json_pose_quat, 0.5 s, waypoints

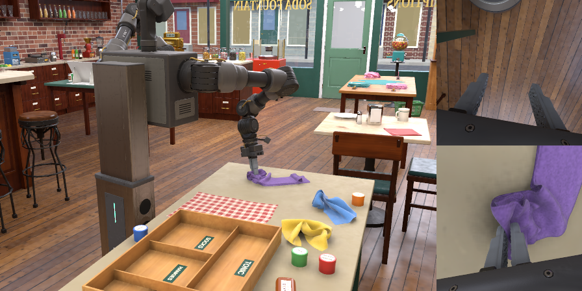R 394 -286 28, -11 -25 -96, -37 -89 28, 7. L 412 238 248, 0 0 -100, -7 100 0, 59. Base. Camera -1203 -1214 657, 79 56 -26, 58 -82 0
{"right": {"position": [0.394, -0.286, 0.028], "rotation": [0.137, 0.971, -0.193, -0.030], "gripper": 0.007}, "left": {"position": [0.412, 0.238, 0.248], "rotation": [0.002, 0.035, -0.999, -0.002], "gripper": 0.059}, "base": [0.000, 0.000, 0.000]}

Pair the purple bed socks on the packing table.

{"right": {"position": [0.407, -0.255, 0.069], "rotation": [0.001, 0.981, -0.193, -0.005], "gripper": 0.005}}
